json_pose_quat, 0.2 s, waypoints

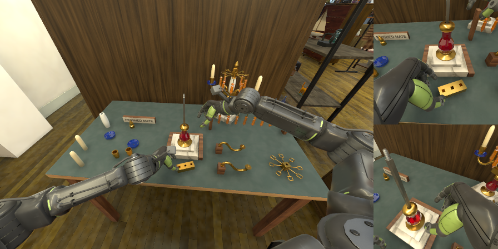R 540 -245 181, 14 53 -84, 97 -24 1, 34, tips 15 13 124, 16 80 126, 6 43 74, -10 40 66, -21 39 59. L 447 -96 64, -4 -53 -85, -100 7 0, 24, tips 15 -19 124, 15 -74 125, 6 -43 75, -10 -41 66, -22 -39 60. Base. Head -19 41. Camera 103 -30 572, 72 -25 -65, -33 -95 0
{"right": {"position": [0.540, -0.245, 0.181], "rotation": [0.173, -0.755, -0.590, -0.226], "gripper": 0.034, "thumb": [0.015, 0.013, 0.124], "index": [0.016, 0.080, 0.126], "middle": [0.006, 0.043, 0.074], "ring": [-0.010, 0.040, 0.066], "little": [-0.021, 0.039, 0.059]}, "left": {"position": [0.447, -0.096, 0.064], "rotation": [0.202, 0.654, -0.704, 0.188], "gripper": 0.024, "thumb": [0.015, -0.019, 0.124], "index": [0.015, -0.074, 0.125], "middle": [0.006, -0.043, 0.075], "ring": [-0.010, -0.041, 0.066], "little": [-0.022, -0.039, 0.060]}, "base": [0.000, 0.000, 0.000], "head": [-0.331, 0.709]}

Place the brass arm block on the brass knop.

{"right": {"ring": [-0.010, 0.041, 0.066]}, "left": {"position": [0.447, -0.106, 0.053], "rotation": [0.202, 0.655, -0.703, 0.189], "gripper": 0.025, "little": [-0.021, -0.039, 0.060]}}
